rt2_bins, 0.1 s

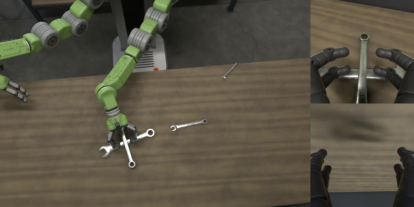R 560 -599 108, 34 0 -94, 0 100 0, 126, tips 18 -74 147, 18 74 147, -18 74 147, -18 -74 147. L 811 -82 56, 81 23 -53, 27 -96 0, 43, tips 18 30 132, 18 -29 131, -18 -29 131, -18 29 131. Camera 966 34 1153, -29 3 -96, 9 100 1

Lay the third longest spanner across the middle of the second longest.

0 128 128 128 128 128 128 0 128 128 128 128 128 128 128 128 128 128 128 128 127 142 132 127 131 126 166 128 128 127 128 128 128 128 128 128 128 128 128
